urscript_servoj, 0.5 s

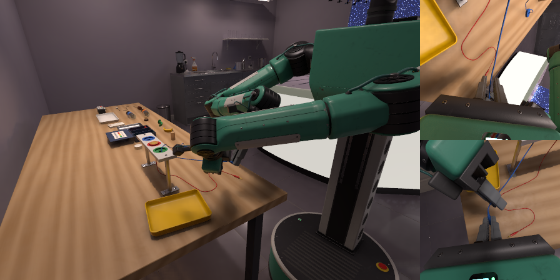R joints 51 38 -64 124 34 -103 80, 542 -162 114, 48 -11 -87, -20 -98 1, 6. L joints 80 -9 -99 42 -45 84 -10, 579 -194 109, -58 -42 -70, -56 -42 71, 16. Torso joints 641. Camera 981 258 432, -58 -72 -37, -77 63 -3
servoj([0.8946, 0.6607, -1.1144, 2.1666, 0.5952, -1.7960, 1.3877]) # right
rq_move(242) # right
servoj([1.4034, -0.1626, -1.7202, 0.7250, -0.7915, 1.4595, -0.1709]) # left
rq_move(218) # left
set_torso([0.641])

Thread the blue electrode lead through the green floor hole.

rq_move(254) # right
servoj([1.4058, -0.1589, -1.7209, 0.7333, -0.7929, 1.4536, -0.1650]) # left
rq_move(255) # left
